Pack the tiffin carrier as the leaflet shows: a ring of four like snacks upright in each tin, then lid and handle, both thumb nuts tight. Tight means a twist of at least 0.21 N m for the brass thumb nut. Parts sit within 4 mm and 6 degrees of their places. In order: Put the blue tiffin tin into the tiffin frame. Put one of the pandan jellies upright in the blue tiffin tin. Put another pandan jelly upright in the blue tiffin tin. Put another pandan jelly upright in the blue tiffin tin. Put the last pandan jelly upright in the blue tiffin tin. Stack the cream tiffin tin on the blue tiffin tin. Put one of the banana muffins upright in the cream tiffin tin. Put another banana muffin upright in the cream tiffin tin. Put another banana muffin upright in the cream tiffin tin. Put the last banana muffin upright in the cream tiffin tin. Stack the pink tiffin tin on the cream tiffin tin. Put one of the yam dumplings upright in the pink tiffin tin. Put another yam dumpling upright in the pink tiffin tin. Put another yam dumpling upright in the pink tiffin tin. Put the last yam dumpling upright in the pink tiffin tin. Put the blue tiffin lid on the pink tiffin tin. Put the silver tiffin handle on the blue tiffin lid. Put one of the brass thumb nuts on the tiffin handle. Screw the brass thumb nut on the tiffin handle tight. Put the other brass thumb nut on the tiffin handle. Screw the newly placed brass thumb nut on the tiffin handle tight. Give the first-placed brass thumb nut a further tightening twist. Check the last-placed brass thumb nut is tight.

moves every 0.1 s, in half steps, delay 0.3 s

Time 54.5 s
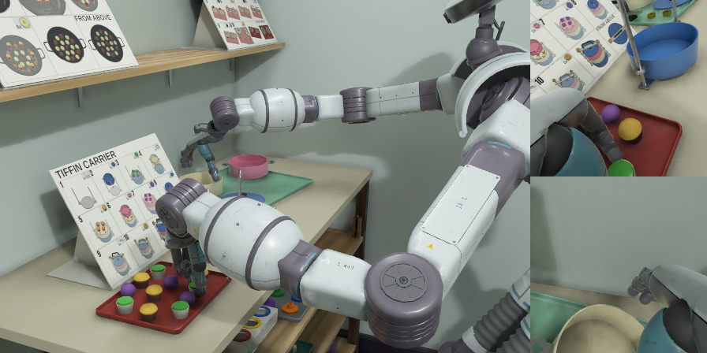C517 R445642718500600500439500579119t521463638i530652638m506652639e575585725 L462652541519598502549492413018t522469653i523415655m508446593e553613454

Lt501492498
Lt501491498i501509498m500500496
Lm500500496
Lm500500496
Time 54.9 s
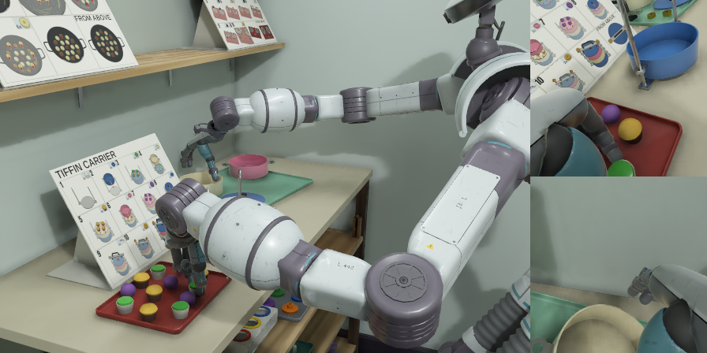C517 R445642718500600500439500579119t521463638i530652638m506652639e575585725 L462652541519598501549492413017t522468653i523416655m508446592e553613454

Lm500500496
Lm500500496
L500496500
L501478503m500500496
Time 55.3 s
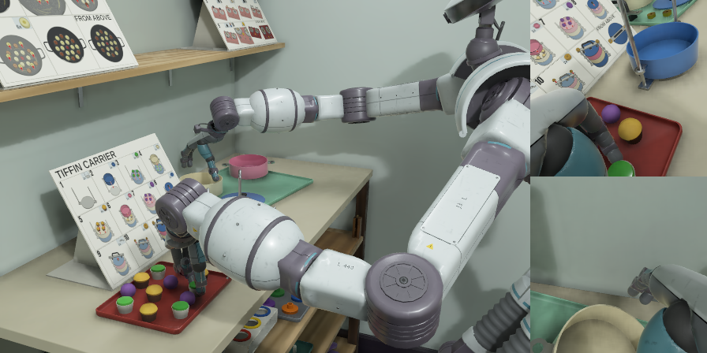C517 R445642718500600500439500579119t521463638i530652638m506652639e575585725 L462652541519598502549492413014t522466653i523418654m509446587e553613454

L503456508
L517436528
L531428553m500498498
L545434575
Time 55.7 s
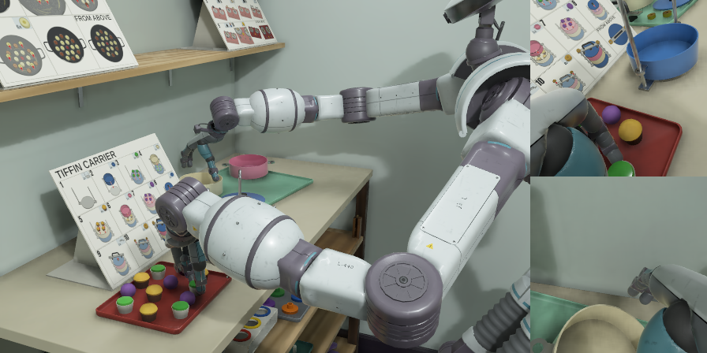C517 R445642718500600500439500579119t521463638i530652638m506652639e575585725 L462651542519598502549492413013t522466653i523418654m509446582e552612454

L551446586
L555456591
L554464595
L549472598
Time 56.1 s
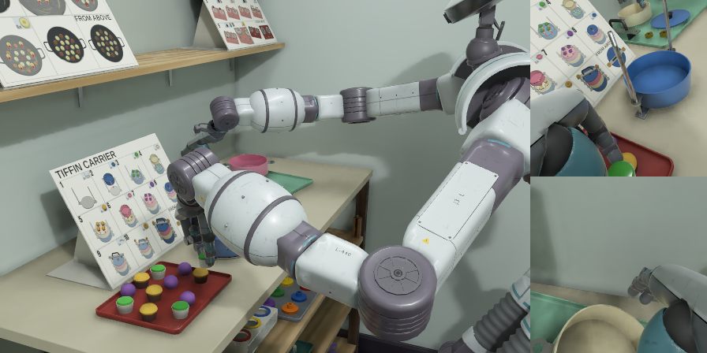C517 R445642718500600500439500579119t521463638i530652638m506652639e575584724 L468637551519598501549492413014t522465653i523419654m509444579e549610455

L545480602
L532490608
L522504611
L508520610500498500500
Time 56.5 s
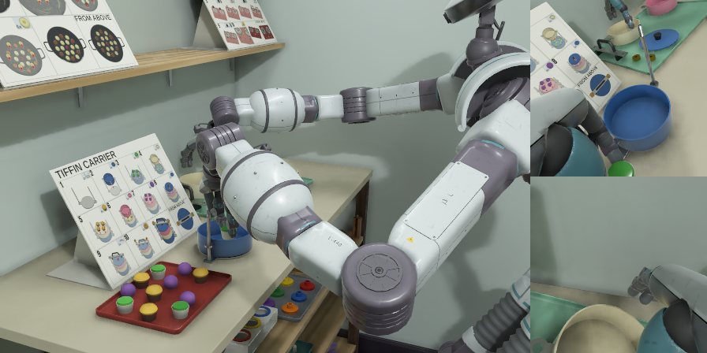C517 R445642718500600500439500579119t521463638i530652638m506652639e575584724 L479629571519598501549491413014t522465653i523419654m509444578e544612463

L496532606
L491534591500500500500
L492532572e481512555
R500498500 L493530540
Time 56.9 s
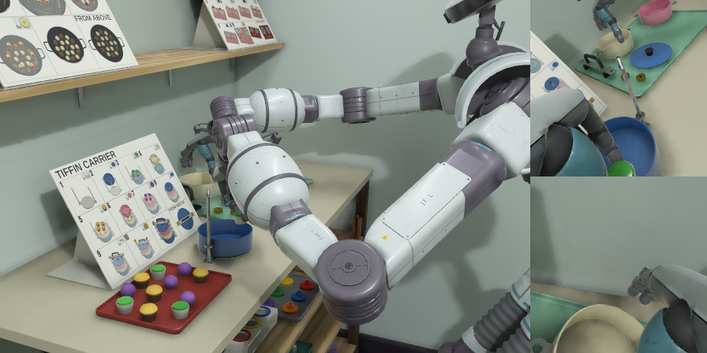C517 R445642718500600500439500579119t521463638i530652638m506652639e575584724 L484630594519598501549491413013t522465653i523419654m509444578e536618479

L497526514
L500518500
hold
hold
